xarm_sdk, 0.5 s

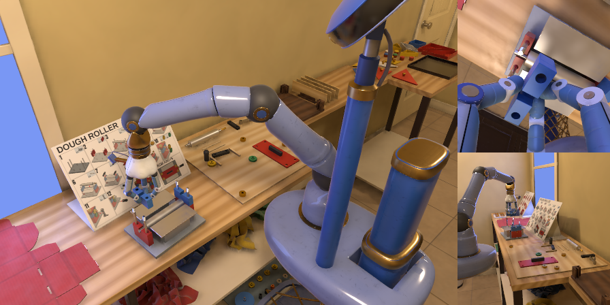R 389 452 171, -2 7 -100, 5 -100 -7, 13, tips 0 -20 146, 8 9 142, -7 9 142. Base. Camera -396 796 909, 62 -53 -58, -66 -75 -1
arm.set_servo_cartesian([389.3, 451.7, 170.6, -176.1, 0.9, 2.9])
arm.set_gripper_position(79)
arm.move_thumb(0.0, -20.5, 146.1)
arm.move_index(8.4, 8.5, 142.4)
arm.move_middle(-7.5, 8.6, 142.4)
base.move(0.0, 0.0, 0.0)

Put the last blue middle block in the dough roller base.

arm.set_servo_cartesian([383.3, 477.5, 160.6, -175.4, 0.7, 5.3])
arm.set_gripper_position(0)
arm.move_thumb(0.0, -8.6, 141.0)
arm.move_index(5.4, 1.5, 139.4)
arm.move_middle(-4.5, 0.6, 139.4)
base.move(0.1, 0.1, 0.0)
